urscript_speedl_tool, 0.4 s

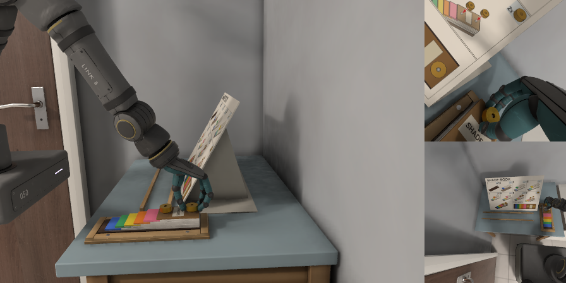R -50 269 637, -1 100 0, 99 1 17, 21, tips 12 21 104, 21 54 105, 6 56 105. Base. Camera 1101, -1 20 98, 100 3 0

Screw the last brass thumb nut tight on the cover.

speedl(in_tool([0.000, 0.001, -0.004, -0.02, -0.01, -1.97]), a=5)
rq_move(141)
set_thumb([0.000, -0.012, 0.000])
set_index([-0.002, 0.027, 0.000])
set_middle([0.000, 0.017, 0.000])
set_base([0.000, 0.000, 0.000])
